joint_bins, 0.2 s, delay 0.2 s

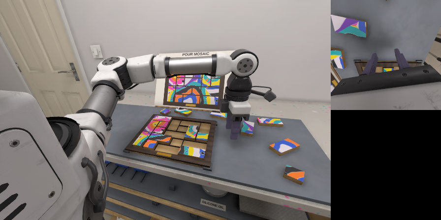R joints -26 104 86 107 75 91 -6, 655 -229 65, -1 1 -100, -97 -25 1, 48. Torso joints 572. Base. Camera 194 -193 389, 81 35 -47, 35 -93 -9

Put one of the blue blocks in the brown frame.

161 128 137 95 129 127 100 112 128 128 128 128
